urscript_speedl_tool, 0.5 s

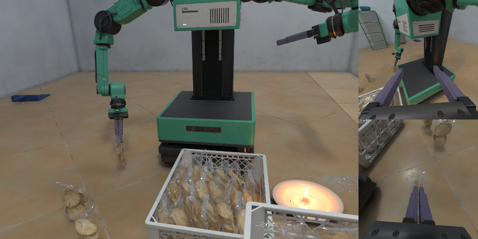R -282 482 1051, 4 82 -57, -100 0 -7, 3. L 361 92 960, -74 29 60, 62 -4 78, 80. Camera 622, -2 36 93, 100 5 0

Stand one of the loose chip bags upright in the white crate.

speedl(in_tool([0.057, -0.001, -0.082, -0.01, 0.01, 0.00]), a=5) # right
rq_move(254) # right
speedl(in_tool([0.000, 0.000, 0.000, 0.00, 0.00, 0.00]), a=5) # left
rq_move(0) # left
